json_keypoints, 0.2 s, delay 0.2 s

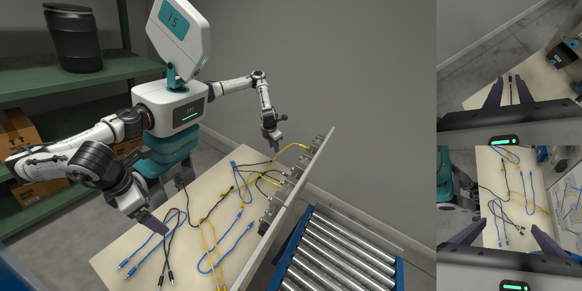R 374 -400 250, 12 38 -92, 95 -30 0, 128. L 476 375 118, 24 43 -87, 87 -48 0, 34. Base. Camera 672 -615 764, -40 70 -59, 81 58 14
{"right": {"points": [359.4, -446.5, 359.3, 303.2, -378.3, 249.4, 444.6, -422.2, 249.6]}, "left": {"points": [447.6, 322.7, 222.3, 499.7, 361.5, 117.9, 452.3, 387.8, 118.1]}, "base": [0.0, 0.0, 0.000]}

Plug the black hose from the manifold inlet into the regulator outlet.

{"right": {"points": [359.4, -446.7, 358.8, 303.2, -378.6, 248.9, 444.5, -422.5, 249.1]}, "left": {"points": [455.4, 338.4, 191.2, 508.3, 377.0, 87.0, 461.0, 403.5, 87.0]}}
